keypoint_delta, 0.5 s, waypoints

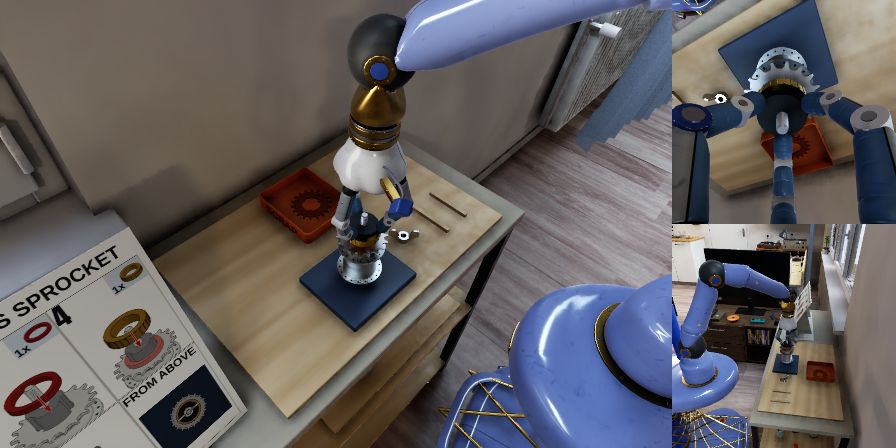R 50 476 427, -1 100 -1, -98 -1 19, 37, tips 0 -27 147, 22 13 147, -24 13 147. Camera 635, 2 75 66, 100 -2 0

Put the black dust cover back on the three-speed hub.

R500498500504501499495501501t500499500i502501500m499500500
